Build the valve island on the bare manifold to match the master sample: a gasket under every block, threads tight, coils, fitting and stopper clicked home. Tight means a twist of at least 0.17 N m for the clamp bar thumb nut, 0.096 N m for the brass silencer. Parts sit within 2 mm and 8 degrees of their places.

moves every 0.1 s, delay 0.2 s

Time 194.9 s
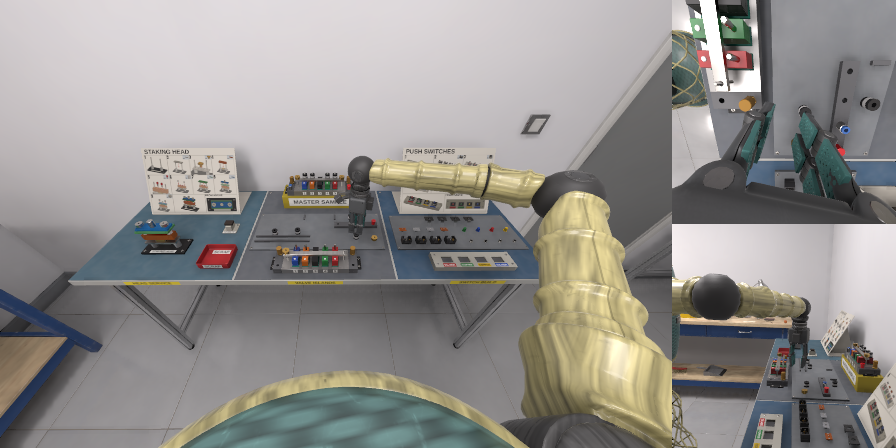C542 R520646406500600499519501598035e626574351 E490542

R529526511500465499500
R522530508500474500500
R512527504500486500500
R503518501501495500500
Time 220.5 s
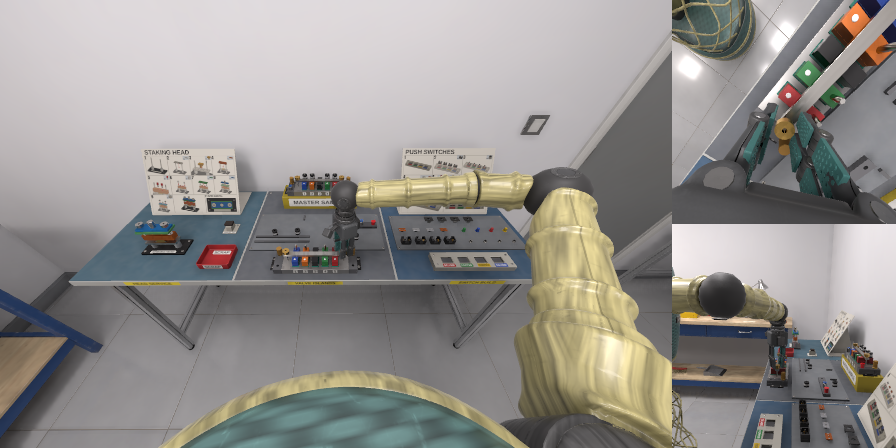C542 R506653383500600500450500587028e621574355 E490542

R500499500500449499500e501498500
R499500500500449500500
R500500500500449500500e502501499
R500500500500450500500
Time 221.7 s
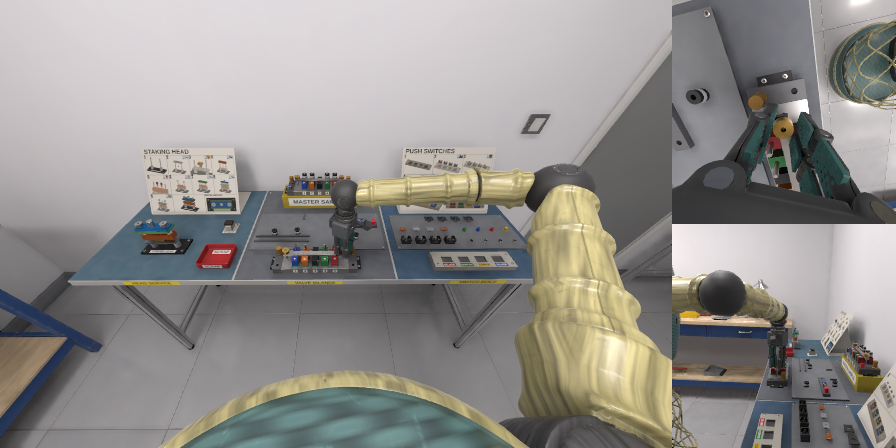C542 R505652383500600500456500410028e620572355 E490542

hold
R500500500500508500485e500502500
R500500500500518500500
R500500499500532500500e500501500
R499500499500545500500e501503500
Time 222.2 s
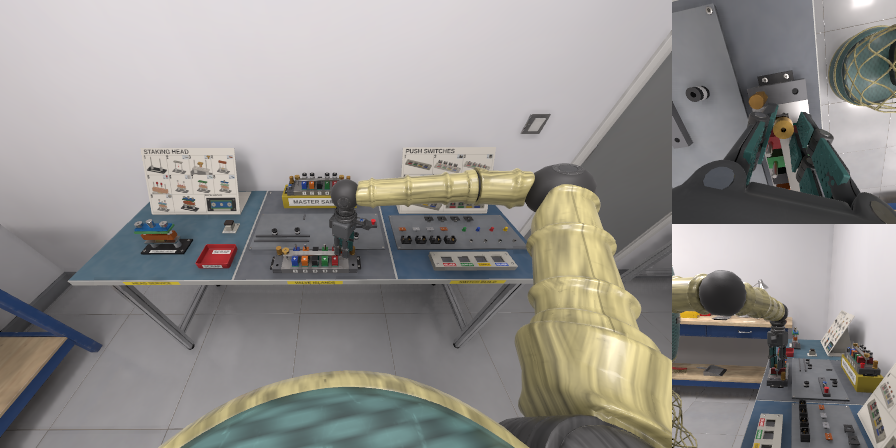C542 R506653383500600500456500410028e620572355 E490542

R499500499500551500500
R500500499500553500500e500500500
R500500499500552501490e501502499
R500500499500552501500e502504499
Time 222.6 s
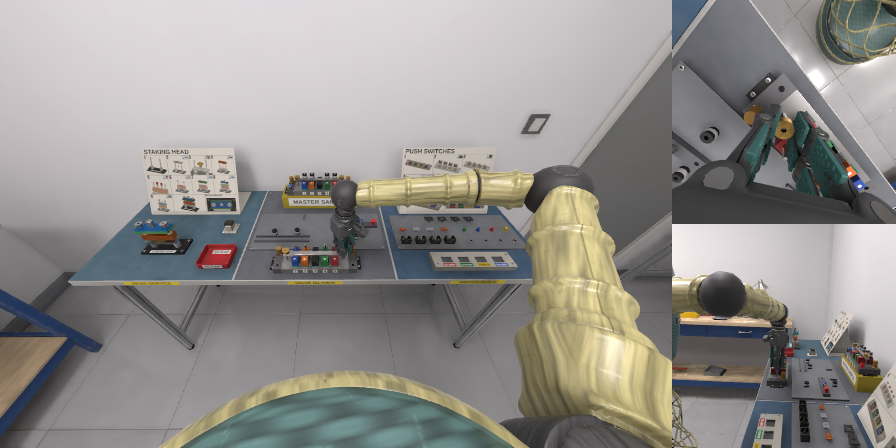C542 R505653383500600500411500454020e620572355 E490542

R500500499500552501500e502503499
R500500499500552500500e500501500
R500500499500552500500e500503500
R500500499500552501500
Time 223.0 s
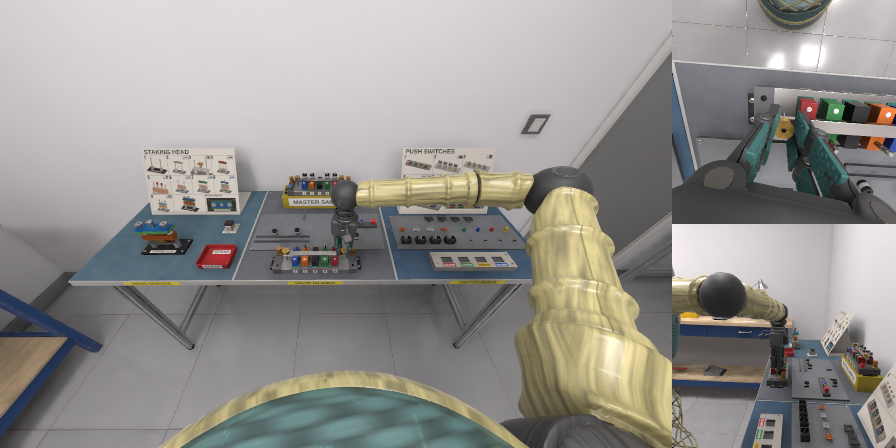C542 R506653383500600500405500530020e620573355 E490542

R500500499500552501500e502501499
R500500499500552500500e501502500
R500500499500552500500e500502500
R500500499500552501500e502501499
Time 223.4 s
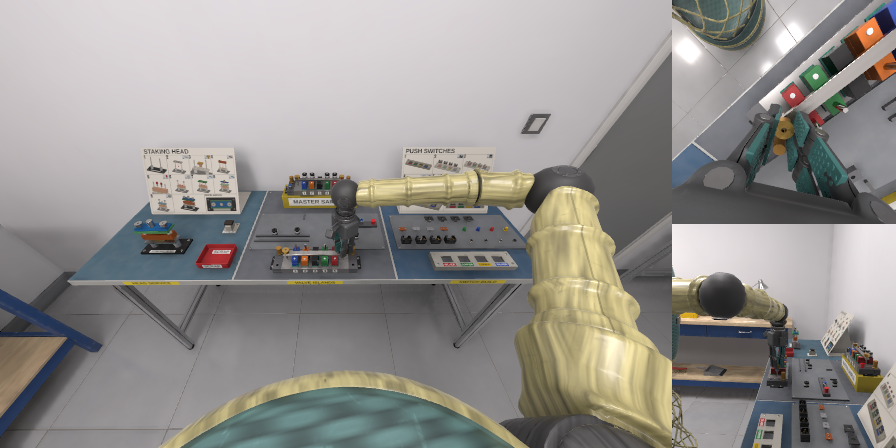C542 R506652383500600500453500588020e621573355 E490542

R500500499500553501500e502503499
R500500499500552500500
R500500499500552500500e500503500
R500500499500552500500
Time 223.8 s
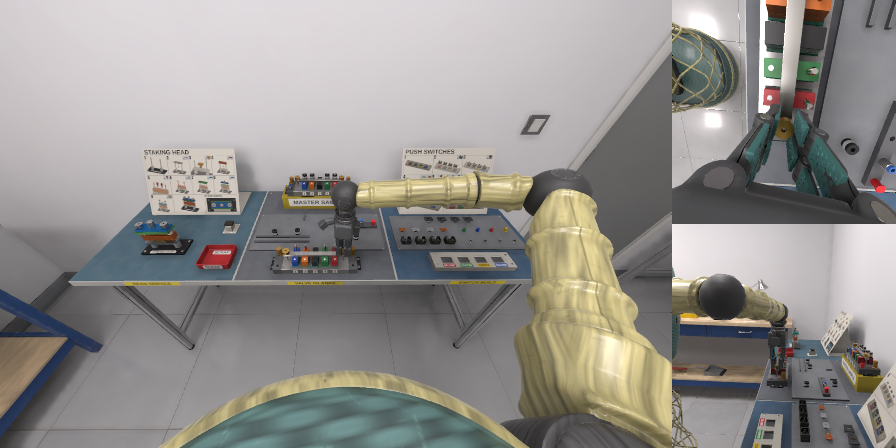C542 R506654383500600500529500596020e621575355 E490542

R500500499500552501500e502502499
R500500499500552501500e502502499
R500500499500552501500e502503499
R500500499500553500500
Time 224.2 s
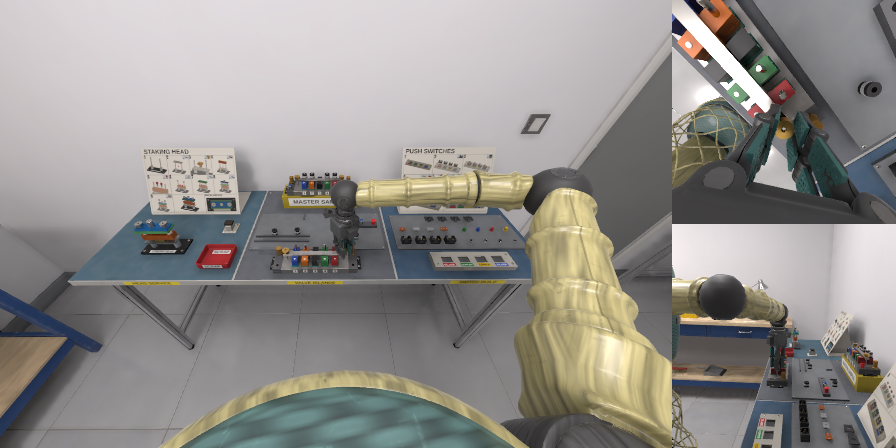C542 R506653383500600500588500548020e621575355 E490542

R500500499500552501500e499502500
R500500499500552501500
R500500499500552501500e502504499
R500500499500552501500
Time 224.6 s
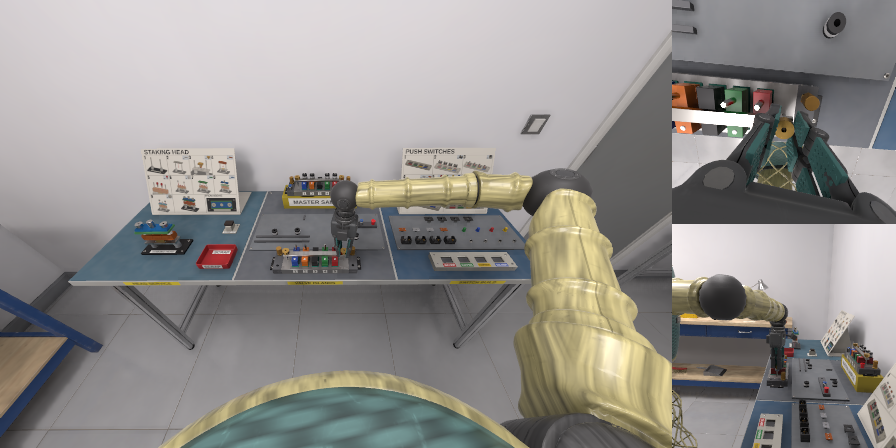C542 R506653383500600500596500472020e621575355 E490542

R500500499500552501500e502503499
R500500499500552501500e502504499
R500500499500543501510
R500500499500522501508
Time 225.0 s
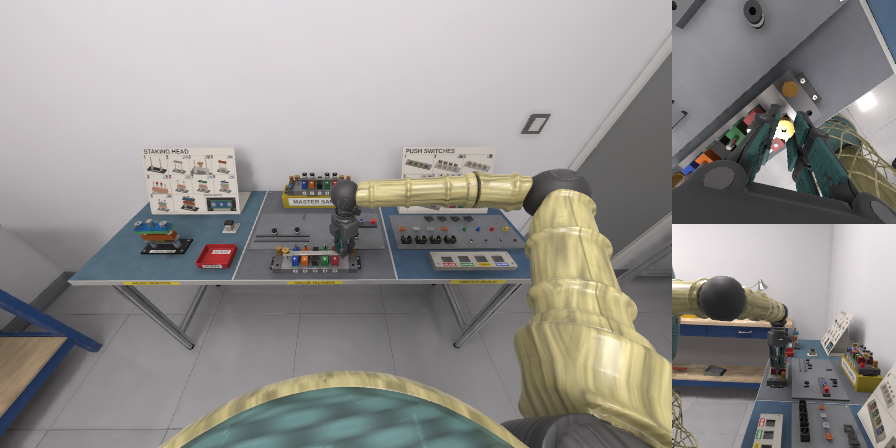C542 R506653383501600500557500418020e621575355 E490542

hold
hold
R499500500500490500500e500502500
R499500500500470500500
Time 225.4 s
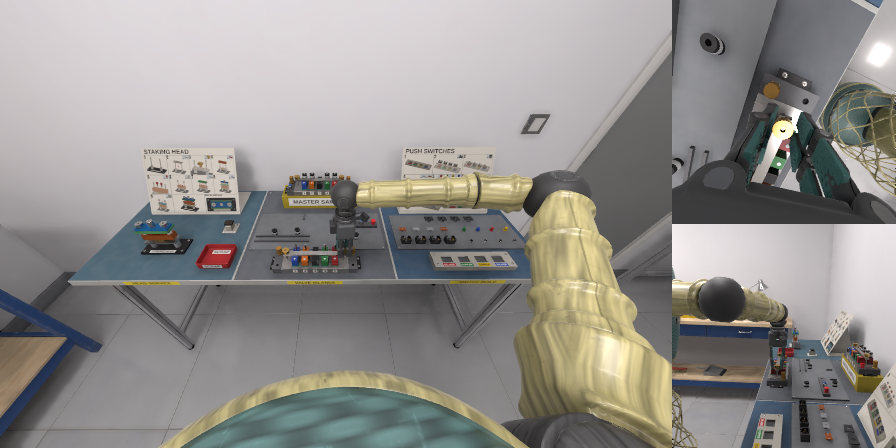C542 R506653383500600500511500401028e621576355 E490542

R500499500500455499500e501499500
R500499500500450499500
R499500499500449500500e500499500
R499500500500449500500e500501500
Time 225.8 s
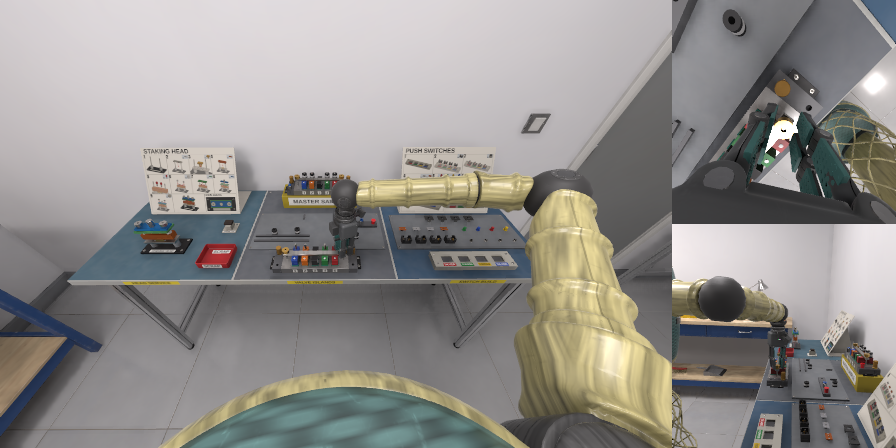C542 R506653383500600500548500412028e621576355 E490542

R500500500500449499500e501500500
R500500500500449499500e501498500
R499500500500449500500e499499500
R499499500500449500500e500498500
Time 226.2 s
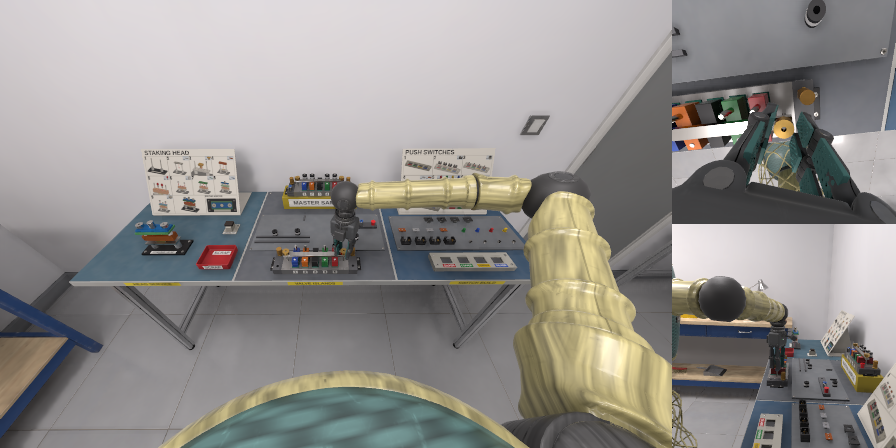C542 R506654383500600500592500461028e621576355 E490542

R500499499500449499500e500500500
R500499500500449499500
R500501499500449499500e500500500
R499498500500449500500
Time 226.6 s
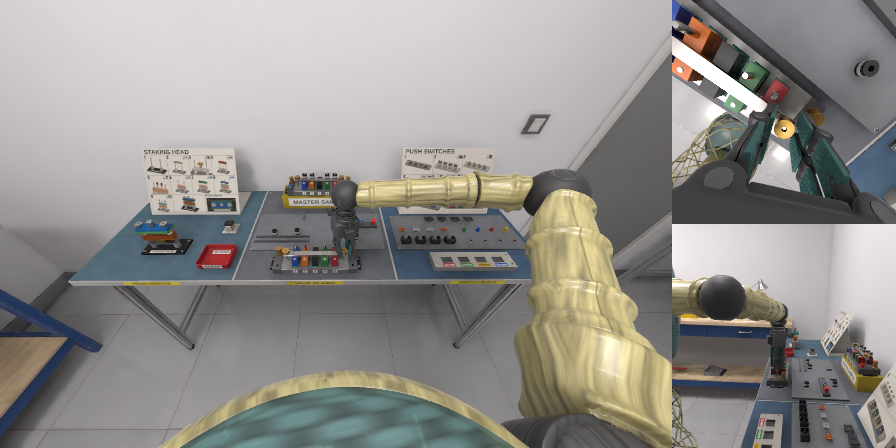C542 R505653383500600500589500545028e621575355 E490542

R500500499500450500500e500500500
R500500500500449500500e500501500
R500500500500449500500e499500500
R499501500500449499500e501500500
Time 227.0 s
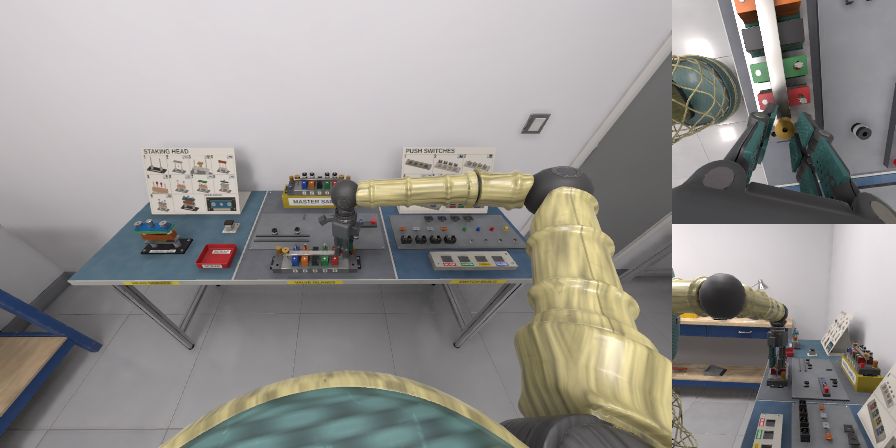C542 R506653382500600500534500594028e621574355 E490542

R499499500500449499500
R499499500500449500500e500498500
R500499500500449500500e502501499
R500500499500449500500
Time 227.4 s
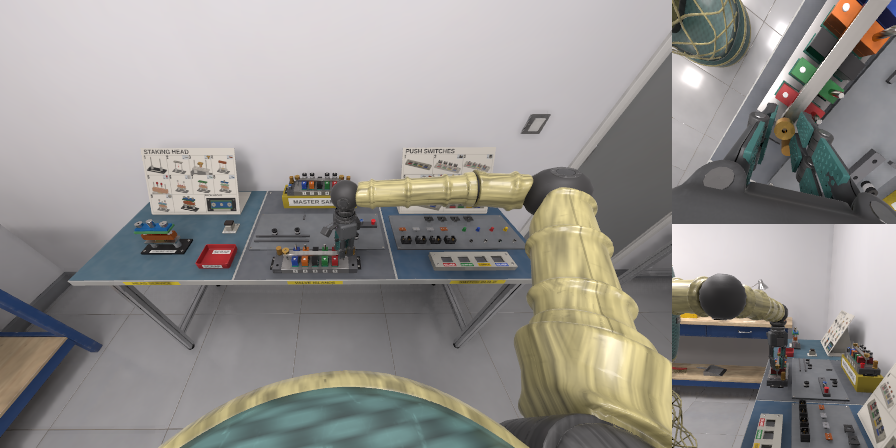C542 R506653382500600500468500595028e620573355 E490542

R500500500500449500500e500499500
R499500500501449499500e501501500
R500500500501449499500
R500500499500449500500e501499499
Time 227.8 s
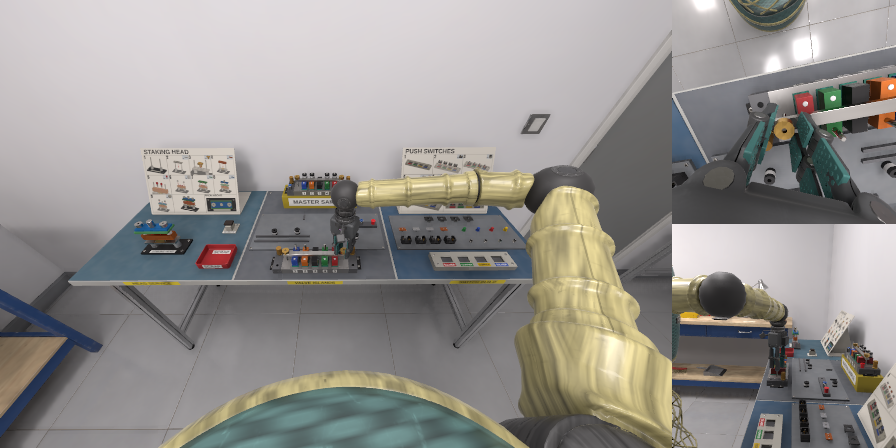C542 R505653382500600500411500546028e620573355 E490542

R499499500500449500500e499500500
R499500500500449499500e501500500
R500499500500449499500e500498500
R500500499500449499500e500500500
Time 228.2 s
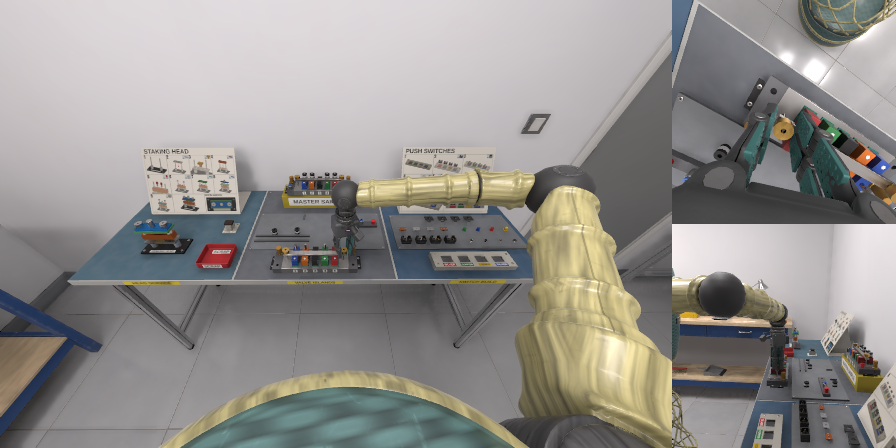C542 R506653383500600500404500472028e621573355 E490542

R499500500500461500500
R499500500500481500500
hold
hold
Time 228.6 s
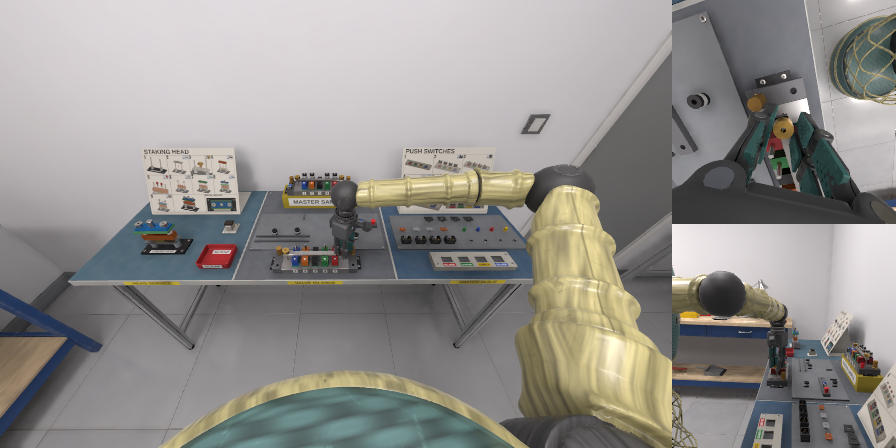C542 R506653383500600500453500412028e620572355 E490542

R500499499500508500485
R500500500500518500500e500503500
R500500500500532500500
R500500499500544501500e499501500
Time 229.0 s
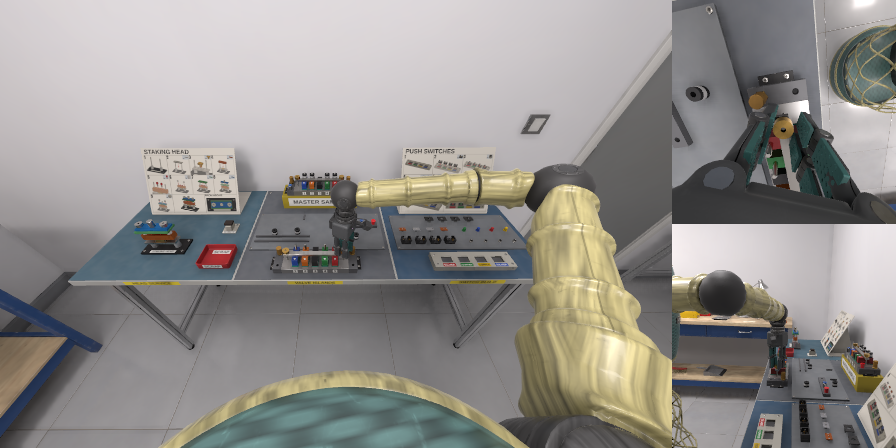C542 R506653382500600500453500412025e620572355 E490542

R499500499500550501500e500502500
R500500499500551501500e500504500
R500500499500551501490
R500500499500551501500e502502499
